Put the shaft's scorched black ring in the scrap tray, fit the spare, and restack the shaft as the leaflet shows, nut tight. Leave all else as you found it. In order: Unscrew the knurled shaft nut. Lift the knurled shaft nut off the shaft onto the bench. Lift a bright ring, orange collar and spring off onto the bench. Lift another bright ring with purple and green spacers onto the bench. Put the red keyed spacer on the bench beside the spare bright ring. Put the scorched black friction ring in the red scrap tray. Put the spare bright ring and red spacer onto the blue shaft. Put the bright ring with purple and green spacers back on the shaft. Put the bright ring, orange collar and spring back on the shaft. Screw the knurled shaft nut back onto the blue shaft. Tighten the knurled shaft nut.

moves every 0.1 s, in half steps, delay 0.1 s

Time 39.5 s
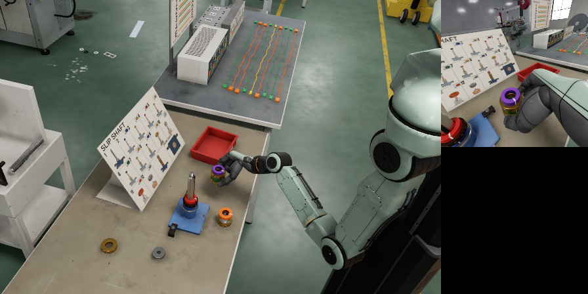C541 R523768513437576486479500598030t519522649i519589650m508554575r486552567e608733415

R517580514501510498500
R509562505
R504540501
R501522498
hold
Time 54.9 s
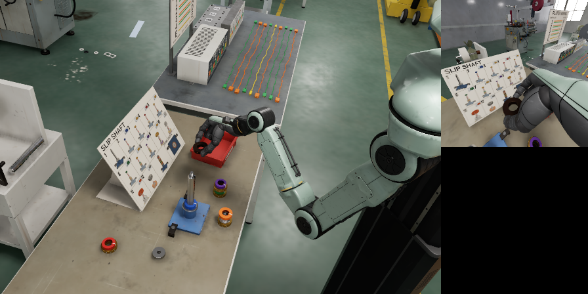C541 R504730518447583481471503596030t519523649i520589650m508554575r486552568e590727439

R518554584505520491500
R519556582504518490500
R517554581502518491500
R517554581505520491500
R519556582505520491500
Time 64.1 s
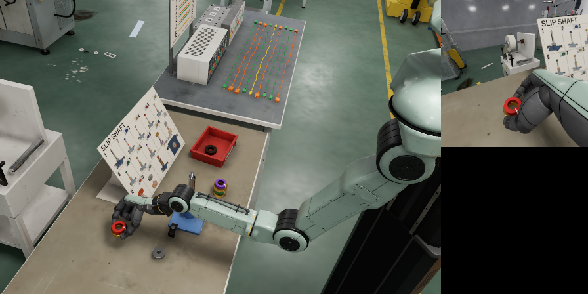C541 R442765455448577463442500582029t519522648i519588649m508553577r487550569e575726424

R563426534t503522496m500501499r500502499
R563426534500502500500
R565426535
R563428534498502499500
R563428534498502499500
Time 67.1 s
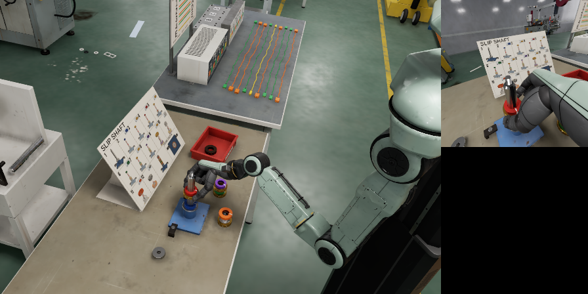C541 R497758485444576467449500586030t521522649i519588650m508554576r486552568e605733417

R503536500
R500522500
hold
R503500500
hold
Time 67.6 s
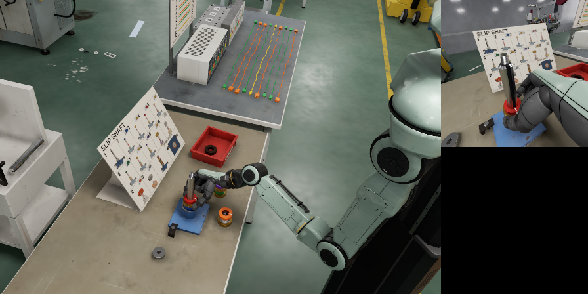C541 R497765485444576467449500586030t521522649i519588650m508554576r486552568e605733416

R500500500t500522496
Rt500517497i503484497
R500500500498500499500t500506499i501495499
Rt500499500i500501500
hold
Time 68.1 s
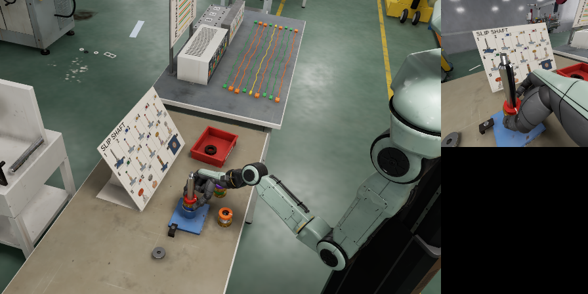C541 R497765485445576467449500586032t521520649i520589650m508554576r486552568e605733416

Rt500499500
Ri500501500
R504498501t500498500i500503500
R522486511t500494500i500508500m500499504r500498503
R543472527t499490500i500511500m500500507r500497507
R560472544502508501500t499489500i500511500m500500507r500497508
R568486556500516500500t499490500i500510500m500500507r500499507
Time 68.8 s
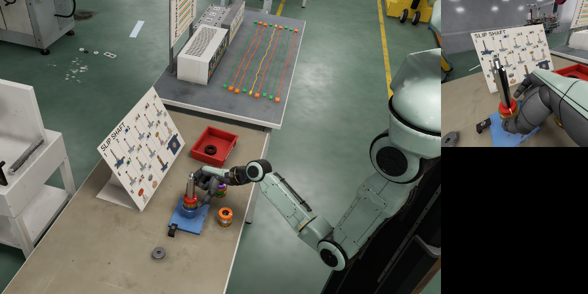C541 R502762488445577467449500586042t521514649i519597650m508553580r487550571e606733416

R566510565501522498500t499492500i500508500m500499506r500499505
R559530569501528498500m500499505
R556540570500532500500i500503500r500500502
R555538568500534500500
R548532557501528498500
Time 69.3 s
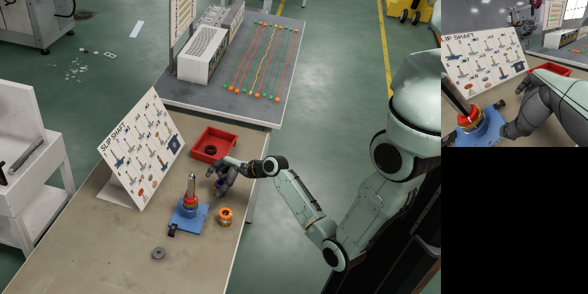C541 R520767508438576482472500596059t519503649i519609650m508553589r487548579e608733415

R537526543501522498500
R519514524
hold
hold
hold
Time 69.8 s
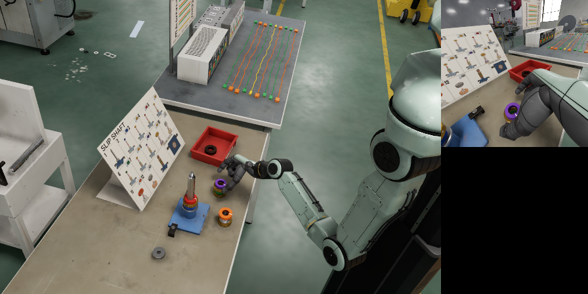C541 R526771516436576490485500599060t519502649i519610650m508553589r487549580e609733415

R500524500t500502500i500498500
R497548500t500505500i500494500
R497560500t500509500i500491500
R500558500500502500500t500510500i500489500
R501546498t500511500i500489500
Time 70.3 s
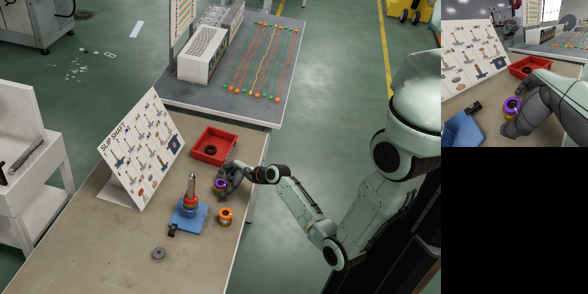C541 R526781516436577490485500599049t519509649i519602650m508553589r487549580e608733416

R501530498t500510500i500489500
R500516500t500510500i500489500
Rt500509500i500494500
Rt499510500i500501500
Rt499505499i501493499m500500499r500500499
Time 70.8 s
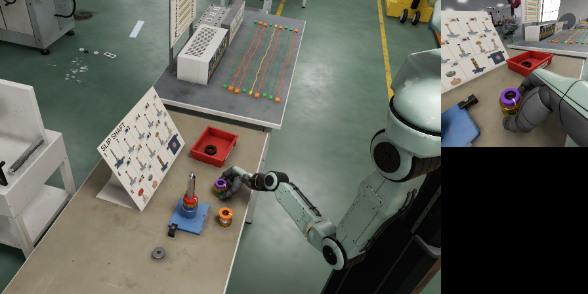C541 R526786516436576491485500599032t521520649i519590650m508553589r487549580e608733416

Rt500512497i502484497m500500496r500500496
R499502502t500519496i503477495
R498492499m500500496r500500496
R500478497t500522496i503478495m500500496r500500497
R495448496500498500500m500500496r500500497
R492422493500496500500t503522496m500500496r500501497
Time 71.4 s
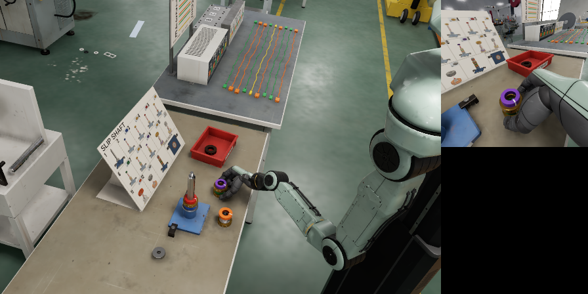C541 R526784516437577491485500599030t518521648i520588650m508553583r487549574e608733415

R486406485500492500500
R480400477500488500500t504522496m500500496r500501497
R474396475500486500500
R474396475500486500500t505522496m500501497r500501497
R474398475499486502500
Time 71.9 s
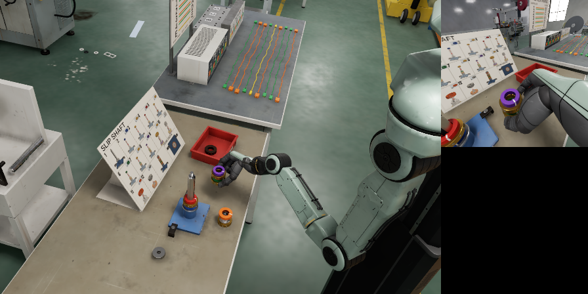C541 R521758510438577485477500597030t518521648i520588650m508553577r487550570e607733417

R474396475499486502500
R473396474499486502500i502479495r500501499
R471400470499484502500
R462408462500484500500
R452420451500484500500
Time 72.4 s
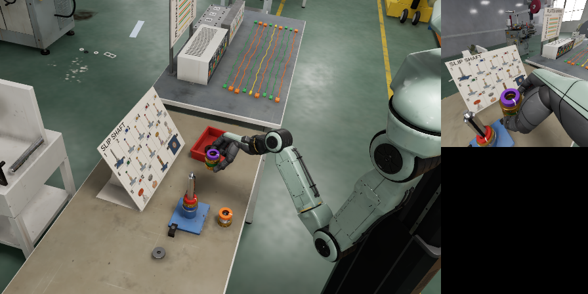C541 R513731502440577478465500594031t520521648i519588649m508554576r486552568e601732425

R442448439499484502500
R437476432499486502500
R448500444499488502500
R465514461499492502500
R484512481499496502500
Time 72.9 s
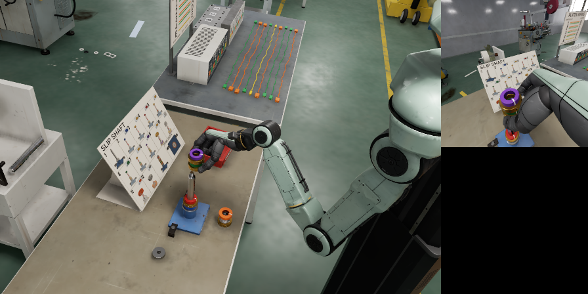C541 R498724486444577470454500589031t520521648i519588649m508554576r486552568e596731425

hold
hold
hold
R500498500
R500510500
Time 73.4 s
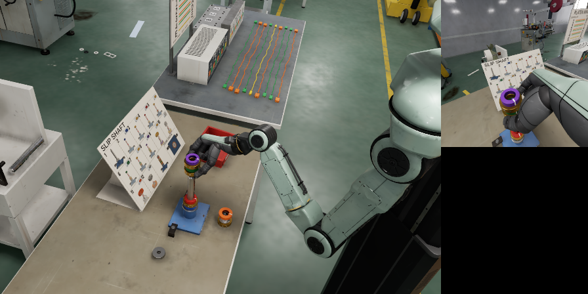C541 R497725485443577470453500588031t520521648i519588649m508554576r486552568e597731425

R502532501
R503546500
R503548500502502501500
R500546500
R501546498
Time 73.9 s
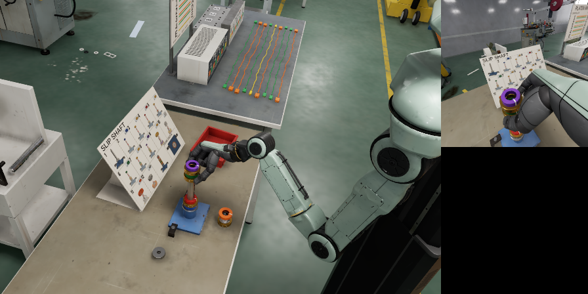C541 R497736485443577470453500588030t520521648i519588649m508554576r486552568e601732420

R503552500500500500500
R502564501
R503568500
R501562498
R501548498
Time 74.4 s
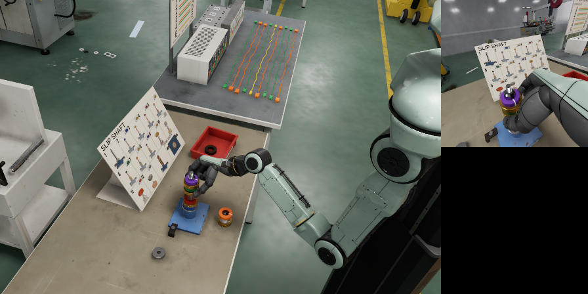C541 R497752485443577470453500588030t520521648i519588649m508554576r486552568e605733416

R503532500
R503516500
hold
hold
R500502500t501511499i501489499
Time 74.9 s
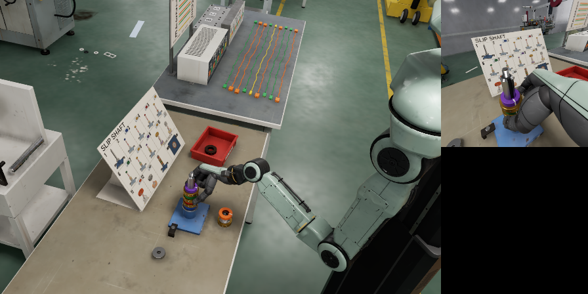C541 R497759485443577470453500588030t521521648i519588649m508554576r486552568e606733416

Rt500499500i500499500
Ri500501500
hold
Rt500499500i500501500
R503498500
R521486510t500495500i500505500m500500501r500500501
R541474520t499493500i500510500m500499506r500498505
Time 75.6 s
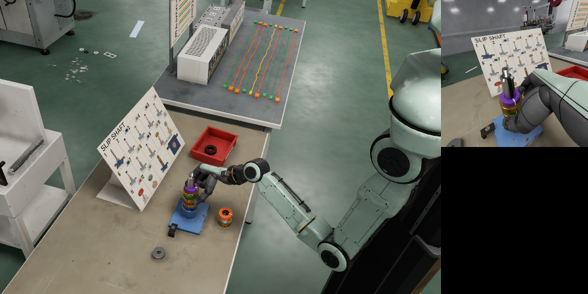C541 R498759485443577470453500588035t521518649i519591650m508554576r486552568e606733415

R561478518t499490500i500512500m500500507r500497508
R574496509t499490500i500512500m500500507r500497508
R575526493t500490500i501510500m500500507r500499506
R568550479t500494500i500506500m500499506r500500504
R563562473500498500500i500503500
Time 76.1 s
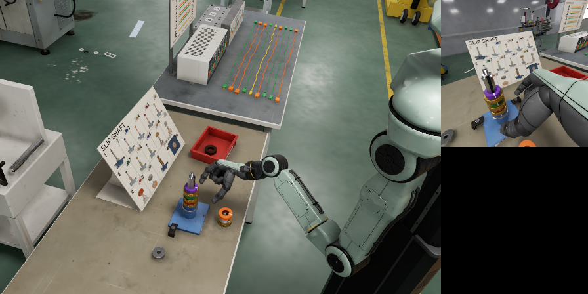C541 R516759487443577470453500588057t520504649i519608650m508553587r487548578e613734407

R560562473
R551552478r500500501
R538536483
R519520490
hold
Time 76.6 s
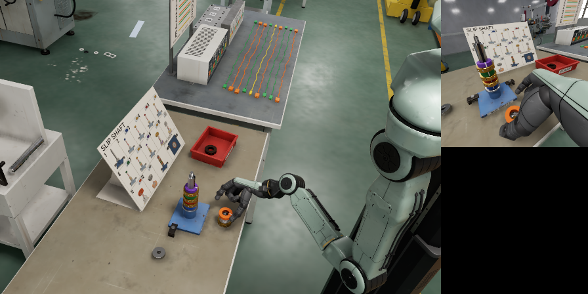C541 R530772481443576470453499588059t519503649i519609650m508552589r487548580e618732396

hold
hold
R502522501t500502500i500498500
R503544500t500506500i500495500
R501552498t500509500i500491500
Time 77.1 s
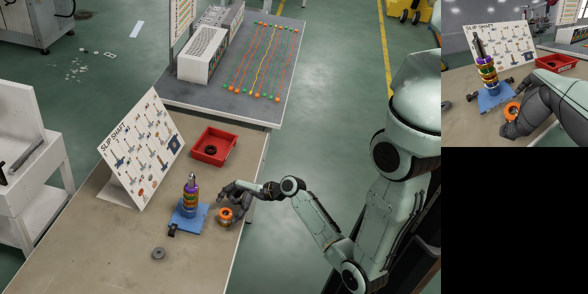C541 R530776481443576470453500588058t520504649i519608650m508552589r487548580e618733397

R500550500t500511500i500490500
R500542500t500511500i500489500
R500528500t500511500i500489500
R500514500500500497500t500510500i500489500
Rt499509500i500490500
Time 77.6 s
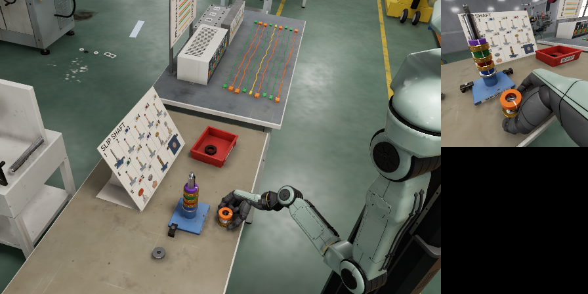C541 R530786482443576470453500588034t521519649i519593650m508552589r487548580e617733398

Rt499497500i500495500
Rt500505499i501493499m500500499r500500499
Rt500514497i502486497m500500496r500500496
R501502496t501523496i503479495
R501494496t500521496m500500496r500500496
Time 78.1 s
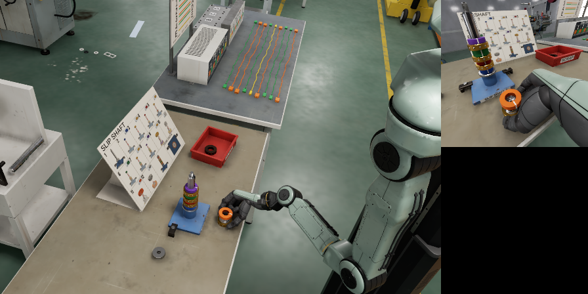C541 R530786482444577470453500588030t521521648i520589650m508552587r487549577e617733398

R500480497t500522496i502478495m500500496r500500497
R496454502m500500496r500500497
R493434502t503522496m500500496r500501497
R486416504500498500500
R479406503m500500496r500501497
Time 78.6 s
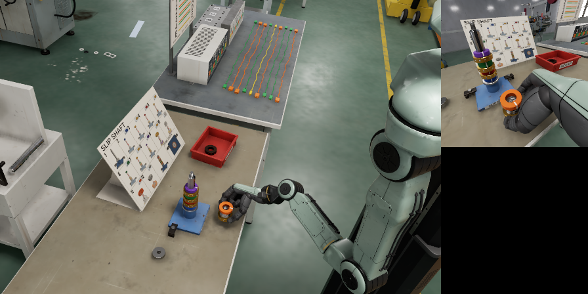C541 R528773482444577469452500588030t519521648i519588650m508553580r487549572e617733398

R473402503
R470404504499498502500m500501497r500501497
R472402505
R473404503
R473404503500498500500t503522496m500501499r500501499
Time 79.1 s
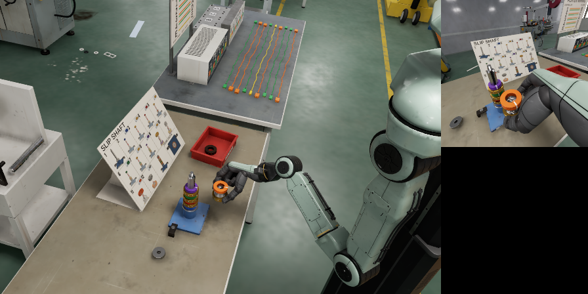C541 R521747482444577469452500588030t519521648i519588650m508553576r486551568e613733406

R470404504
R462408504
R451416508499496502500
R434438509
R420464510
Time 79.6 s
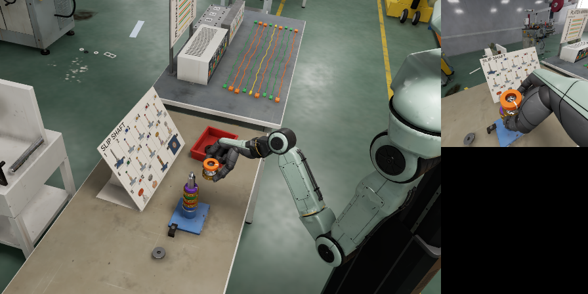C541 R508724484445577468450500587031t519521648i519588650m508554576r486551568e601732422

R433494508
R455514506
R480514501502500501500
hold
R503500500
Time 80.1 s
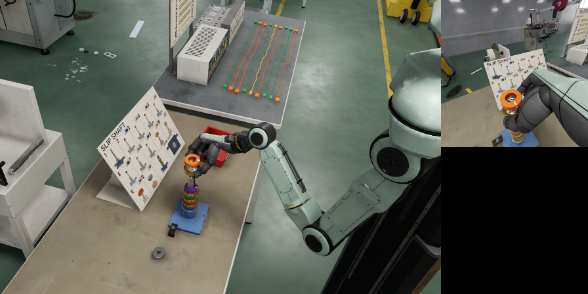C541 R497725485445577467450500586031t520521648i519588650m508554576r486551568e596731426

hold
R500504500
R500518500500502500500
R500534500500506500500
R500540500
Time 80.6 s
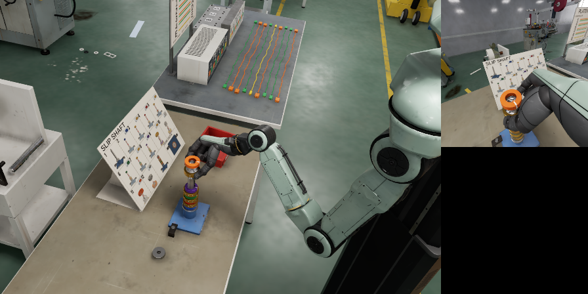C541 R497729485444577469451500587031t520521648i519588650m508554576r486551568e598732424

R500538500
R500538500t504522496
R502538501
R503536500
R501532498
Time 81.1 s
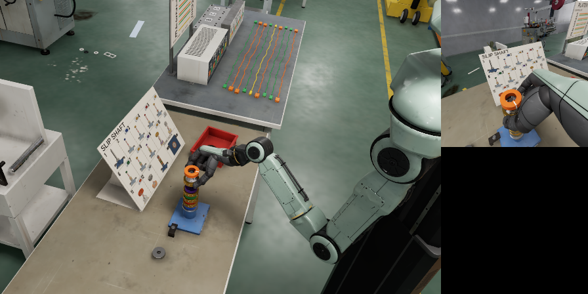C541 R497740485444577469452500588031t521521649i519588650m508554576r486551568e601733420

R500526500502502501500
R500518500
R501510498
hold
hold
